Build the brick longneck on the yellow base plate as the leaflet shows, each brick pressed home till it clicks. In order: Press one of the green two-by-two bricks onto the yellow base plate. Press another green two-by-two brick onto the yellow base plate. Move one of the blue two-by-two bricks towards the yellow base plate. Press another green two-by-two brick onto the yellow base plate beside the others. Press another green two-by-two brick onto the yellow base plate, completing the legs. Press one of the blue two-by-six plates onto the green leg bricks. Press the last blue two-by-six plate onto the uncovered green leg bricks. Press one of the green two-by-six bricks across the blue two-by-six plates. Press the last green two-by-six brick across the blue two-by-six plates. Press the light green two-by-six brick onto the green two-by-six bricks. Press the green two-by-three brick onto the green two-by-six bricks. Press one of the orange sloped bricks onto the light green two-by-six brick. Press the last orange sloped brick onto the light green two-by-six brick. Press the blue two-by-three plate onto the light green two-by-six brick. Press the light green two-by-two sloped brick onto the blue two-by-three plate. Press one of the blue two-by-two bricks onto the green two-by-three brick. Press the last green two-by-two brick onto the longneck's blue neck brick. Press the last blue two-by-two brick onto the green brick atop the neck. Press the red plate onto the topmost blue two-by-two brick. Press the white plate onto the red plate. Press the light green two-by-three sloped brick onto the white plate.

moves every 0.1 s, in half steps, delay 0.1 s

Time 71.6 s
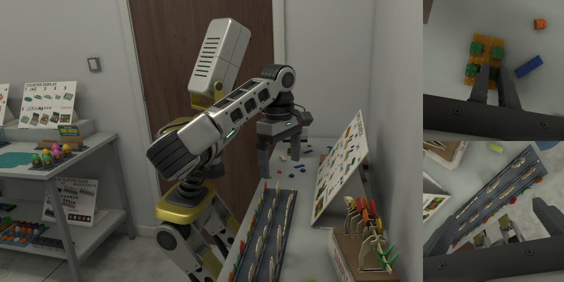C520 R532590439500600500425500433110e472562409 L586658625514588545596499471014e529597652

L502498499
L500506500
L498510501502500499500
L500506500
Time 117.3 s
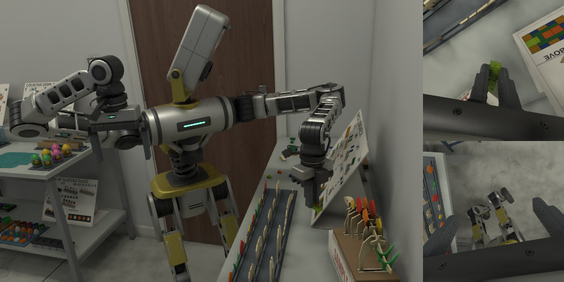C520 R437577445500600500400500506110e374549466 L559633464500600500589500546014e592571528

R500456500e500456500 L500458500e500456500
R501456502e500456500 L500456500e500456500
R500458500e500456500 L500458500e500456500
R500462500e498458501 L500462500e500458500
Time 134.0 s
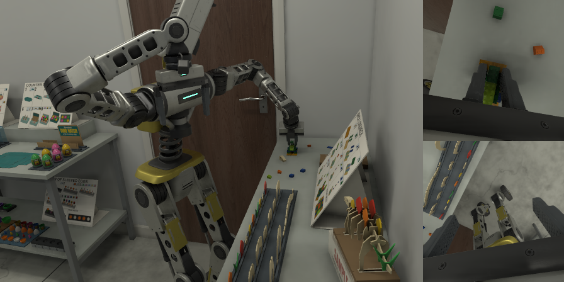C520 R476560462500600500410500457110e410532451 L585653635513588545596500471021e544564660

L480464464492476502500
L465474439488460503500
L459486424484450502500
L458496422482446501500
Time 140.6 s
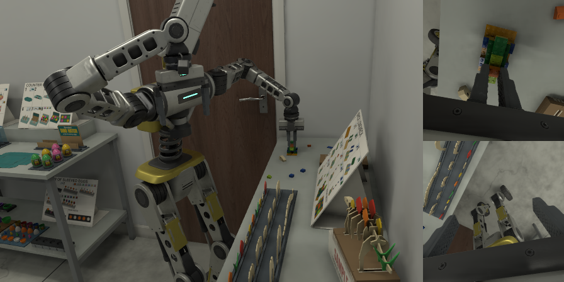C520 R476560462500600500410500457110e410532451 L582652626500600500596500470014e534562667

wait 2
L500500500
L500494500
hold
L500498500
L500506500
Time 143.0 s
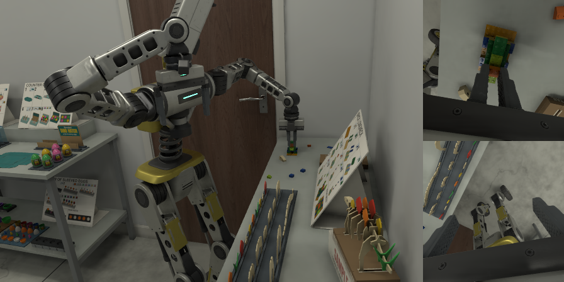C520 R476560462500600500410500457110e410532451 L582651626500600500596500470014e534562667

L500506500
L500510500500500500500
L500508500498500499500
hold
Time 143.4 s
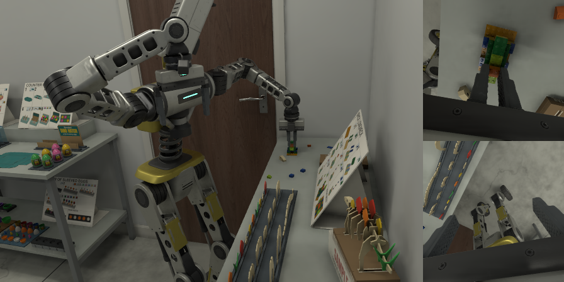C520 R476560462500600500410500457110e410532451 L582652626500600501596500470014e534562667

hold
L500500500
L500496500
L500494500
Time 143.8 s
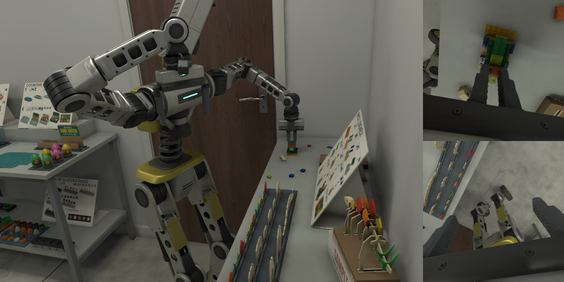C520 R476560462500600500410500457110e410532451 L582652626500600500596500470014e534562667

L500498500499500498500
L500506500
L501510502501500502500
hold
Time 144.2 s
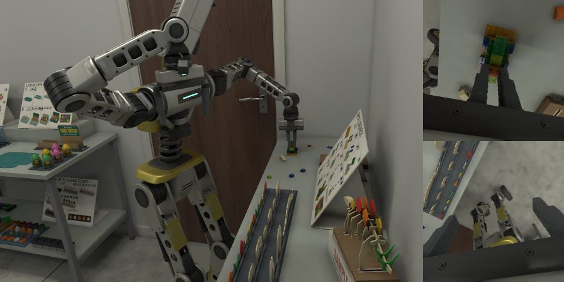C520 R476560462500600500410500457110e410532451 L582652626501600500596499470014e534562667

L502506499
hold
hold
L500500500e495506505
L500496500
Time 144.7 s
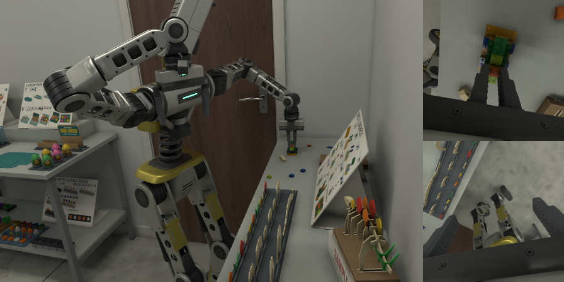C520 R476560462500600500410500457110e410532451 L582652626500600500596500470014e534562667

L502494501
L502498501
L502506499
L500510500
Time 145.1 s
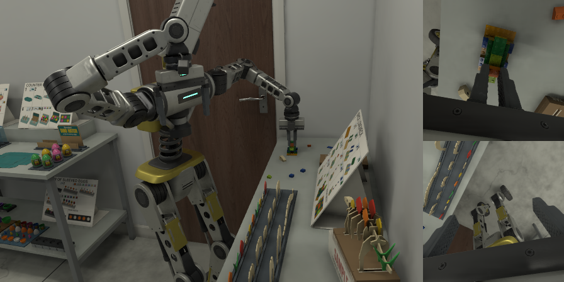C520 R476560462500600500410500457110e410532451 L582651626500600500595500470014e534563667

L500506500
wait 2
L500500500
L500494500
hold
L498498501501500498500
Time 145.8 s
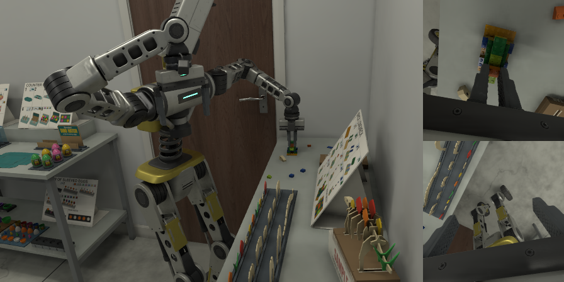C520 R476560462500600500410500457110e410532451 L582651626500600500596500470014e534563667

L498506501
L500510500500500500500
L500508500499500502500
hold
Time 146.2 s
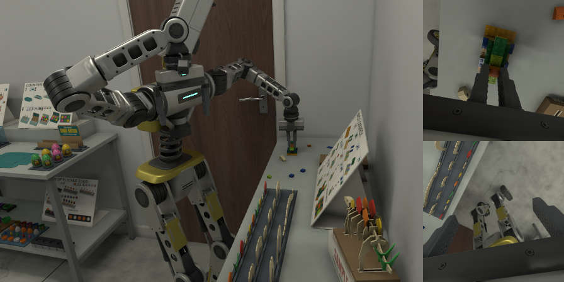C520 R476560462500600500410500457110e410532451 L582652626501600501595500470014e534562667

hold
L498510501
L497516503
L497518503501500502500
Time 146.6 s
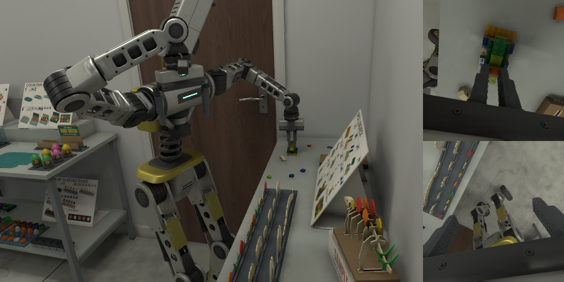C520 R476560462500600500410500457110e410532451 L582652626500600500596500470014e534562667

L495520503
hold
L497518503
L498512501
L500504500500500500500
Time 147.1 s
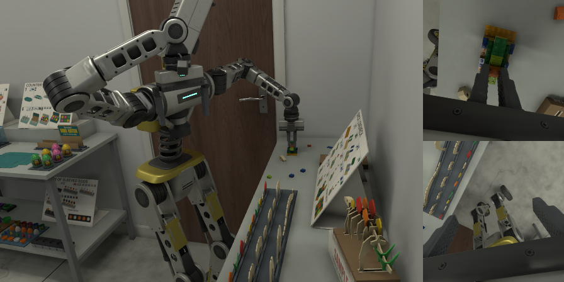C520 R476560462500600500410500457110e410532451 L582652626500600500596500470014e534562667

L500502500
hold
hold
L500502500500500500510
L500502500500500500507
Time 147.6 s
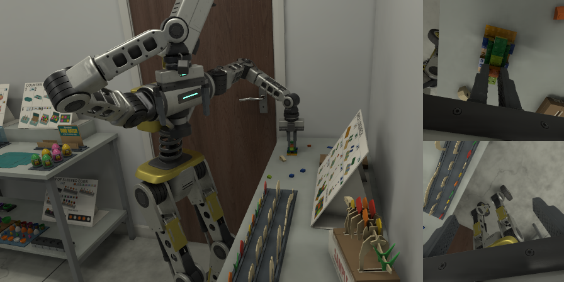C520 R476560462500600500410500457110e410532451 L582652626500600500596500470014e534562667

hold
hold
L502496499
L502480501
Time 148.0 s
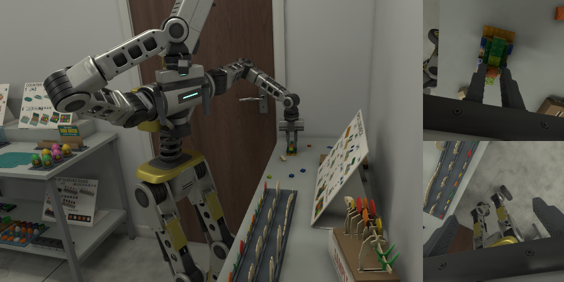C520 R476560462500600500410500457110e410532451 L582653626500600500596500470021e534562667

L510466508500496500508
L533472524500488500500
L559486542500482500500
L577500554500474500500
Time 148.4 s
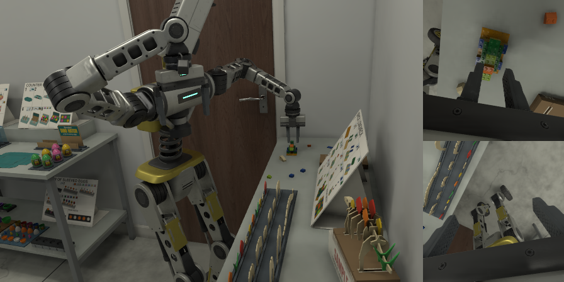C520 R476560462500600500410500457110e410532451 L584648627500600500596500473030e533562667

L580510557500470500500
L572520553500472500500
L560528546500478500500
L539534529502484499500
